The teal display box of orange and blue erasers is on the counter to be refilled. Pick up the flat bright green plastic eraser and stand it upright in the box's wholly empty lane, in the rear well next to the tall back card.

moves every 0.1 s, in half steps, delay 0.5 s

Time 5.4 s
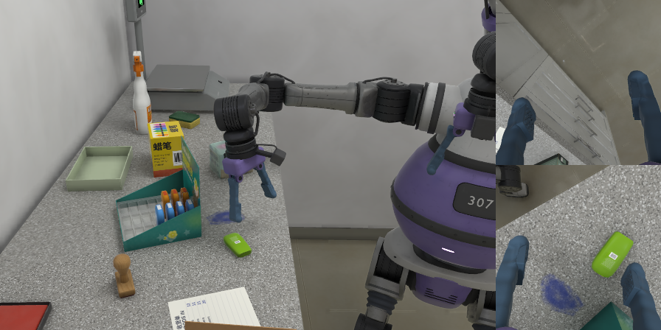C528 R506635451518598492429507429100e514593531 L600596425500600500592500462100e679553422

R492496492503506508500
R495498496
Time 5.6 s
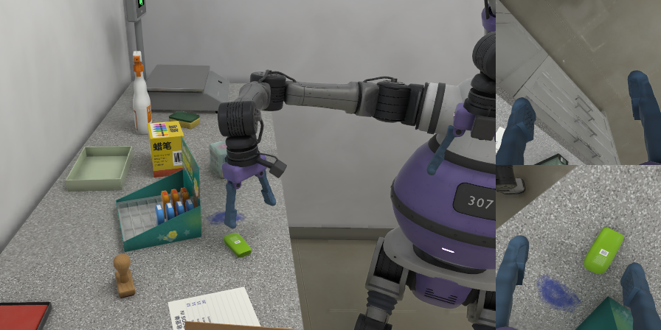C528 R504635448511599496422506437100e514590527 L600596424500600500592500462100e679553422

hold
R500500500500502500500
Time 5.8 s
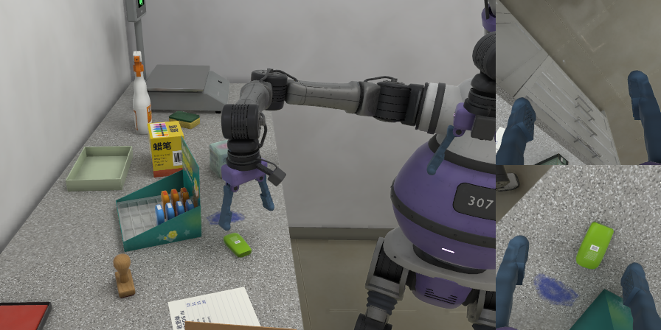C528 R502635445505600498418503443100e514588524 L600596425500600500592500462100e679553422

hold
hold
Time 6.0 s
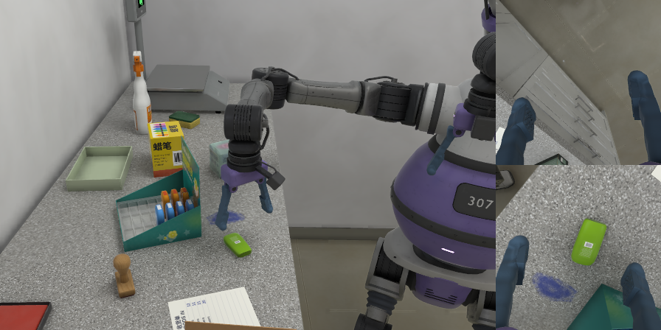C528 R501634444501600500415501447100e515587522 L600596424500600500592500462100e679553422

R494518504500500500466
R485536509
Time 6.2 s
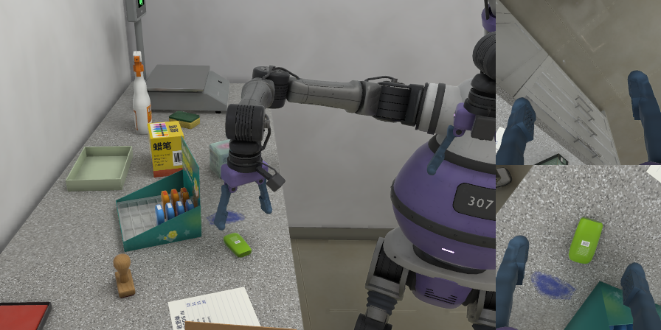C528 R501634444500600500415500447100e515587522 L600596425500600500592500462100e679553422

R480550511
R480556511500500500475
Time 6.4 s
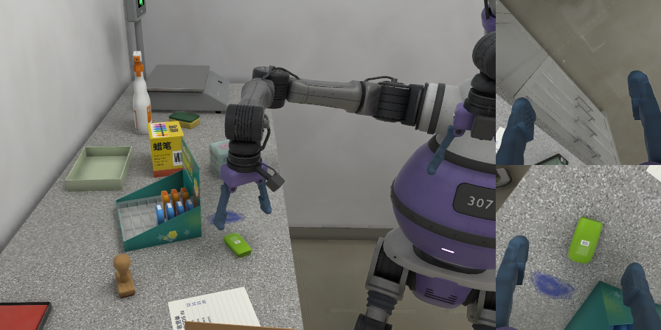C528 R501634444500600500415500447100e515587522 L600596425500600500592500462100e679553422

R485550509
R491542507
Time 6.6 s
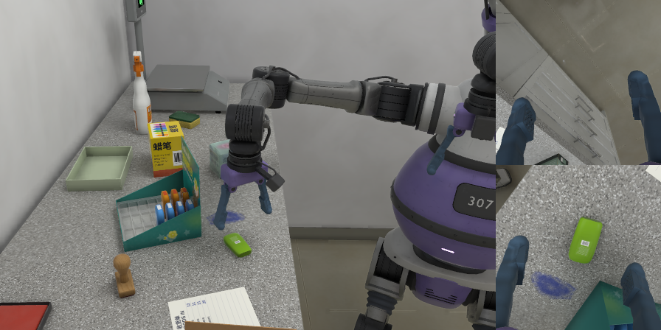C528 R501634444500600500415500447100e515587522 L600596425500600500592500462100e679553422

R494528504
R497514501
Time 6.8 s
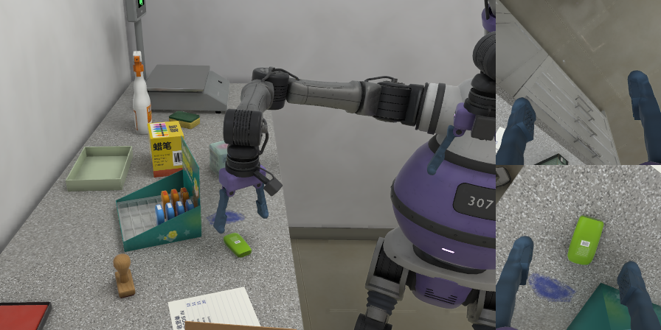C528 R499639445500600500415500448069e514589523 L600596425500600500592500462100e679553422

hold
R500502500500500500479
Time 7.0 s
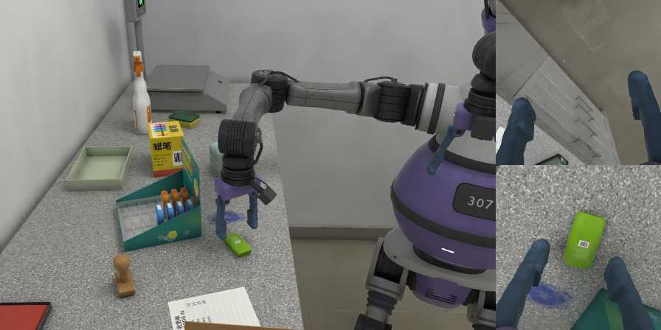C528 R497646446500600500415500448056e514591524 L600596425500600500592500462100e679553422

hold
hold
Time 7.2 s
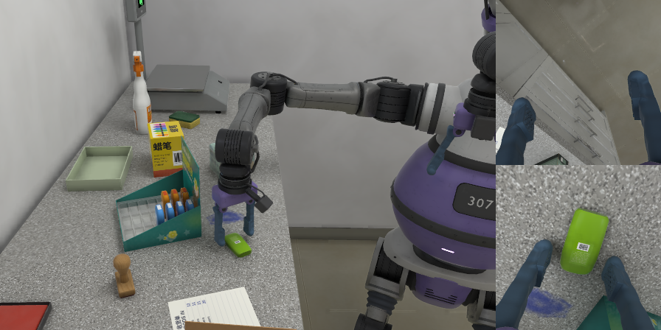C528 R496650447500600500415500448056e514592524 L600596425500600500592500462100e679553422

hold
R503498499
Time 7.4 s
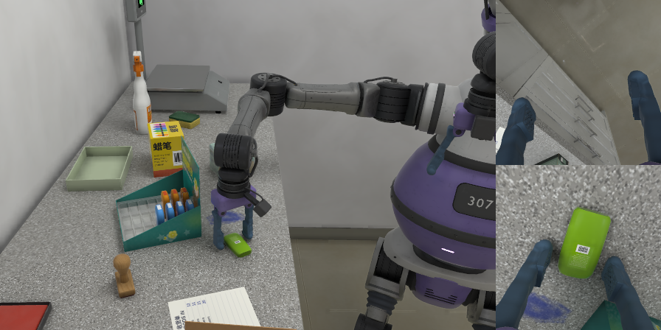C528 R496651447500600500415500448056e514592525 L600596425500600500592500462100e679553422

R508488497500500500495
R516480494
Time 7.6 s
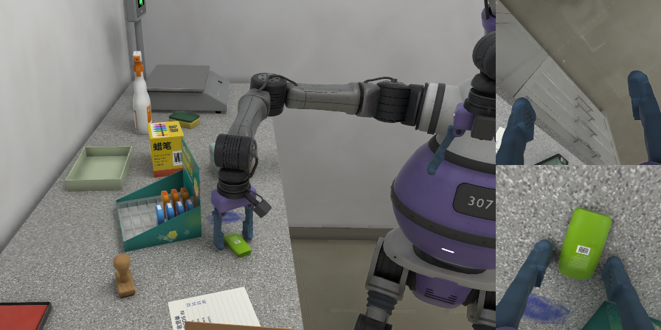C528 R496651447500600500415500448048e514592525 L600596425500600500592500462100e679553422

R532486487
R543496481
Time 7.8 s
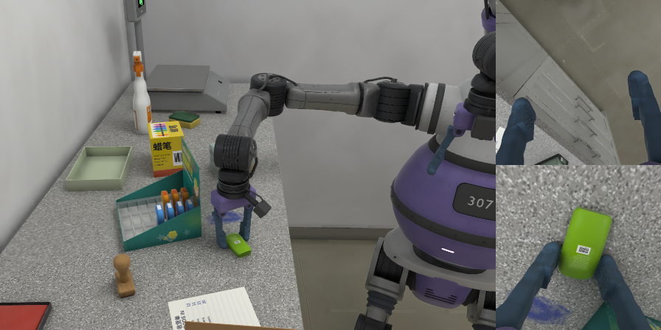C528 R496651447500600500415500448039e514592525 L600596425500600500592500462100e679553422

R535508484
R521514492
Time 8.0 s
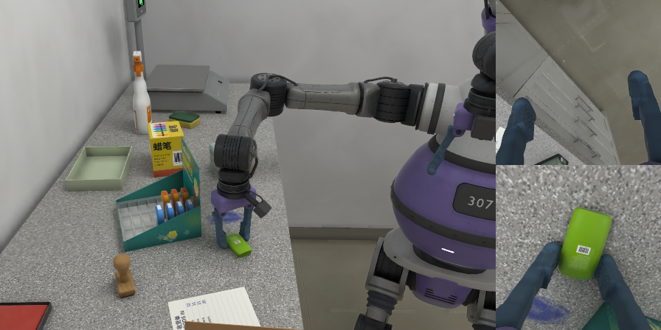C528 R496651447500600500415500448039e514592524 L600596425500600500592500462100e679553422

R510514498
R503508499
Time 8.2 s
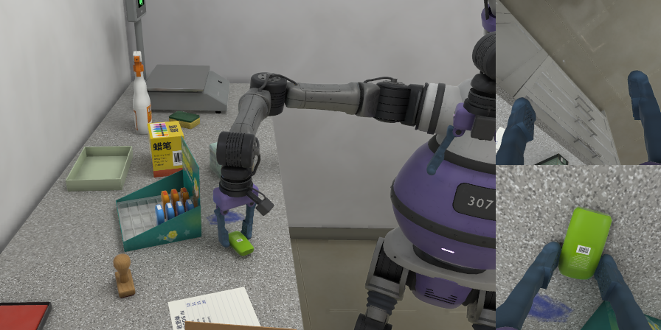C528 R498649446500600500415500448039e514592524 L600596425500600500592500462100e679553422

R500504500
R500502500500500500523
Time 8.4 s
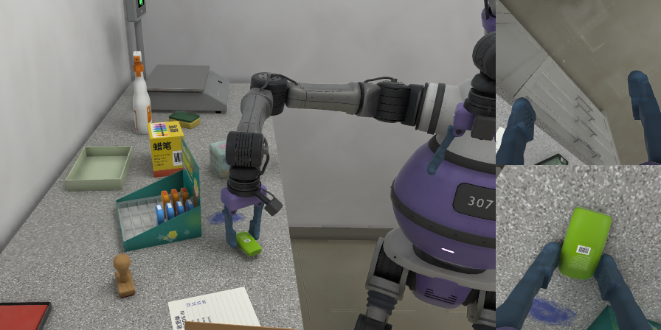C528 R503649444500600500415500448039e514592523 L600596425500600500592500462100e679553422

hold
hold
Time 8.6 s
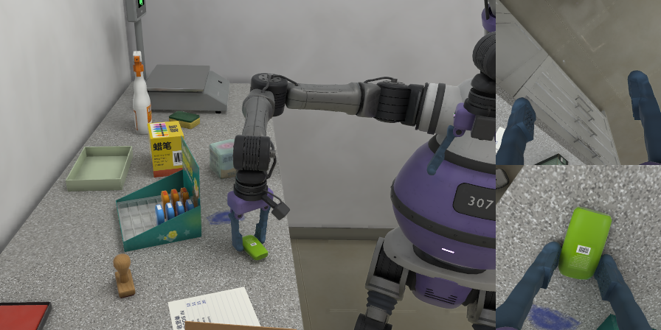C528 R505650443500600500415500448039e514592522 L600596425500600500592500462100e679553422

hold
R500498500498500499500
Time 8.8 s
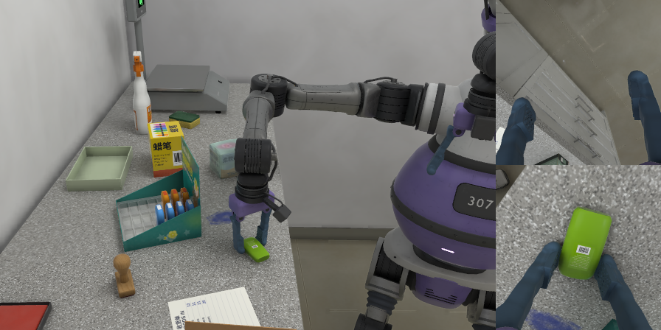C528 R505651443500600500415500448039e514592522 L600596425500600500592500462100e679553422

R501498498491500496500
R501498498482500490500
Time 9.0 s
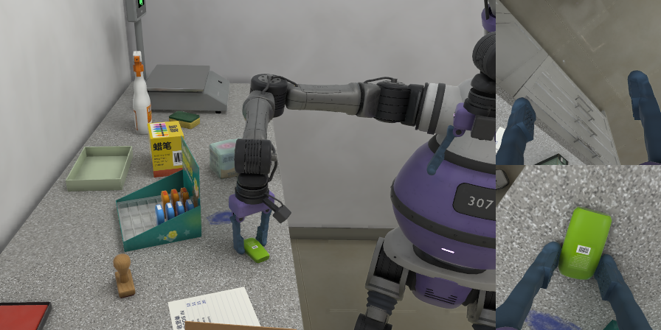C528 R505651443500600500415500448043e514592522 L600596425500600500592500462100e679553422

R501498498474500485500
R502498494467500480500
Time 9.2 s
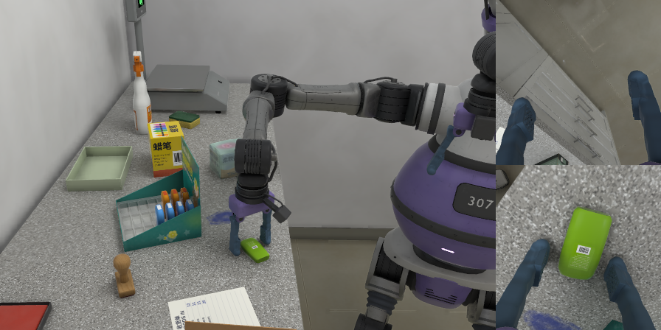C528 R505651443500600500415500448062e514592522 L600596425500600500592500462100e679553422

R502498494466500479500
R502496496467500480500
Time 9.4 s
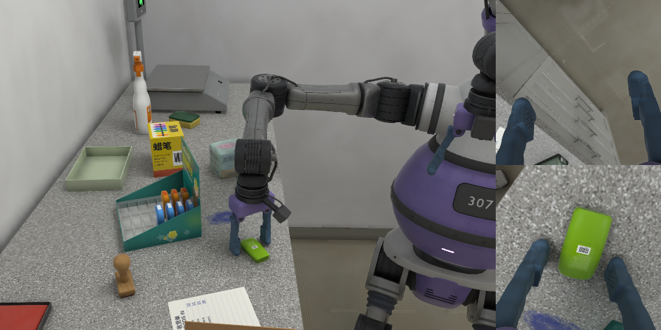C528 R505651443501600499415500448062e514593524 L600596424500600500592500462100e679553422

R503496497474500485500
R501498498481500488500
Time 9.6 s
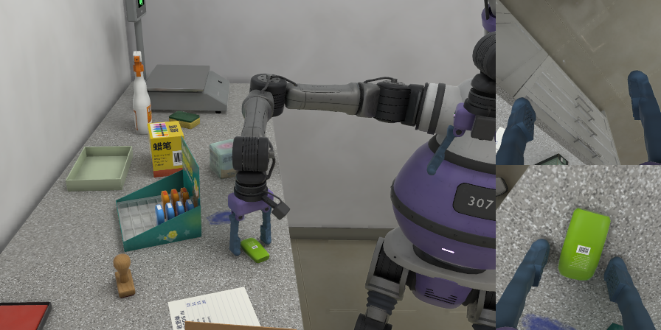C528 R505651443505599491415500448062e514594528 L600596424500600500592500462100e679553422

R501498498490500493500
hold
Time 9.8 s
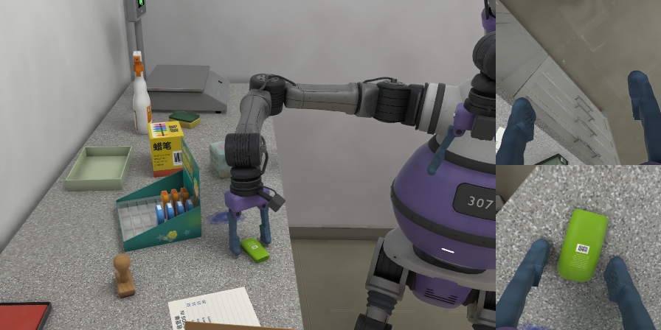C528 R505651442511598481415500448062e514595531 L600596425500600500592500462100e679553422

hold
hold
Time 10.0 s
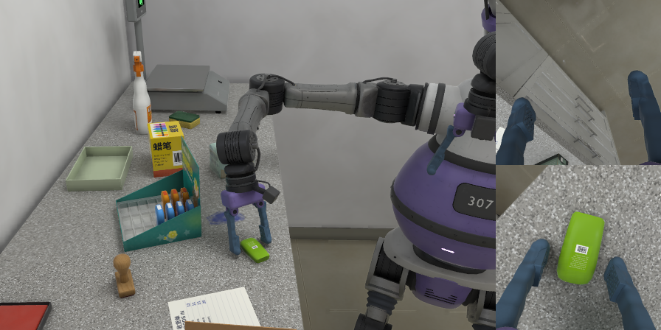C528 R506650442520592467415500448062e514597538 L600596425500600500592500462100e679553422

R500502500500500500494
R501504498500498500474
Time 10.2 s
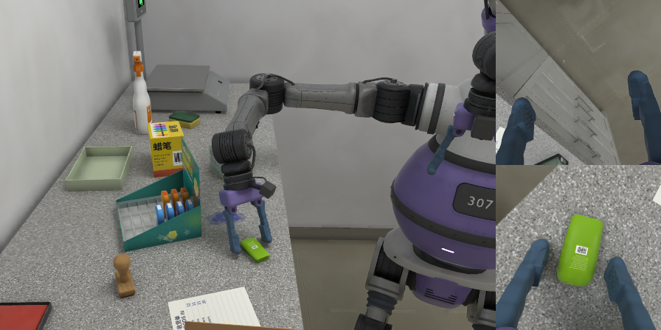C528 R506650441523589462415500448062e514597540 L600596425500600500592500462100e679553422

hold
hold
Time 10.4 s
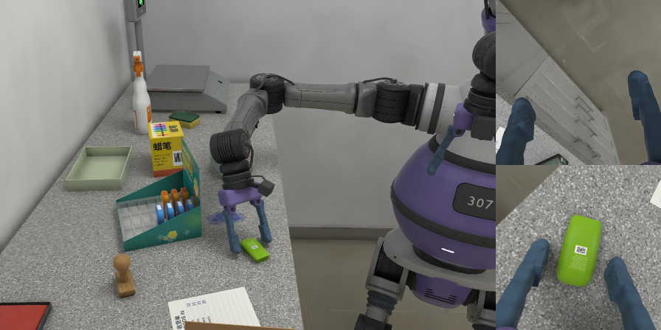C528 R506650441523589461415499448062e514597540 L600596425500600500592500462100e679553422

hold
R499496502500500500496
R497478501503500503500
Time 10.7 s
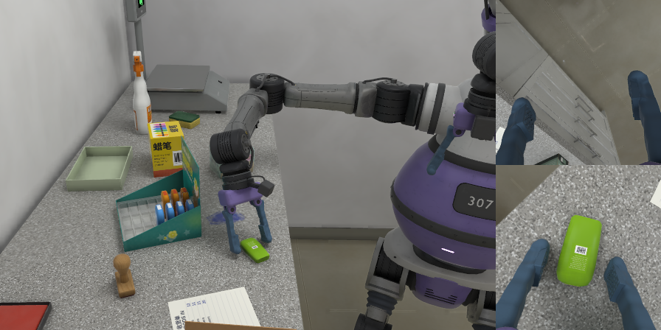C528 R506650441524589461415499447060e514597540 L600596425500600500592500462100e679553422

R494460498507496509500e501482487
R484462491517486527500
